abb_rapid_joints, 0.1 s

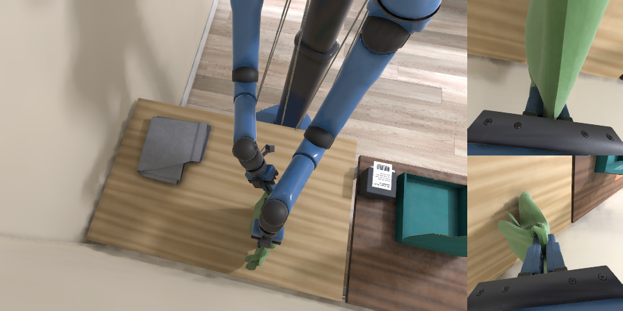R joints -36 23 87 27 -83 21, 487 208 256, 7 61 -79, -34 76 56, 12. L joints 5 26 84 -7 -91 18, 650 286 235, 31 14 -94, -41 91 0, 12. Torso joints 799. Base. Camera 736 248 1280, -25 -21 -94, -61 79 -2
T_ROB_R: MoveAbsJ [-36.2,22.6,86.7,27.2,-82.5,20.6], vmax, fine, tool0;
T_ROB_R: g_MoveTo 11.9;
T_ROB_L: MoveAbsJ [4.5,25.7,84.1,-6.6,-91.1,18.4], vmax, fine, tool0;
T_ROB_L: g_MoveTo 12.3;
Set_torso [798.8];
Set_base [0.0,0.0,0.0];

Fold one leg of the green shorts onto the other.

T_ROB_R: MoveAbsJ [-36.2,22.4,86.3,27.3,-82.0,20.3], vmax, fine, tool0;
T_ROB_R: g_MoveTo 6.1;
T_ROB_L: MoveAbsJ [4.5,25.6,83.7,-6.6,-90.7,18.4], vmax, fine, tool0;
T_ROB_L: g_MoveTo 9.5;
Set_torso [823.7];
Set_base [0.0,0.1,0.0];
